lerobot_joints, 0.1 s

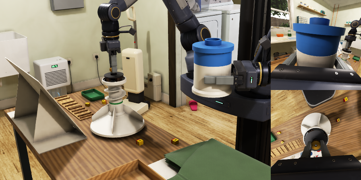R joints -10 26 -8 92 -19 64 -151, 486 -228 1007, 0 0 -100, 31 95 0, 27. L joints 35 17 -6 121 88 76 29, 461 269 1091, 73 -68 0, -68 -73 0, 98. Torso joints 522. Base. Camera 1086 877 1356, -50 -80 -34, -83 55 -5
{"right_j1.pos": -9.6, "right_j2.pos": 26.3, "right_j3.pos": -7.8, "right_j4.pos": 91.7, "right_j5.pos": -18.5, "right_j6.pos": 64.4, "right_j7.pos": -150.9, "right_grip.pos": 24, "left_j1.pos": 34.9, "left_j2.pos": 16.9, "left_j3.pos": -6.1, "left_j4.pos": 120.7, "left_j5.pos": 87.8, "left_j6.pos": 75.8, "left_j7.pos": 28.8, "left_grip.pos": 89, "t1.pos": 522.2, "forward.pos": 0.0, "left.pos": 0.0, "turn_left.pos": 0.0}

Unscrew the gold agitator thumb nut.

{"right_j1.pos": -9.6, "right_j2.pos": 26.4, "right_j3.pos": -7.8, "right_j4.pos": 91.5, "right_j5.pos": -18.5, "right_j6.pos": 64.5, "right_j7.pos": -150.9, "right_grip.pos": 34, "left_j1.pos": 34.9, "left_j2.pos": 16.9, "left_j3.pos": -6.1, "left_j4.pos": 120.7, "left_j5.pos": 87.8, "left_j6.pos": 75.9, "left_j7.pos": 28.8, "left_grip.pos": 80, "t1.pos": 522.4, "forward.pos": 0.1, "left.pos": 0.1, "turn_left.pos": 0.0}
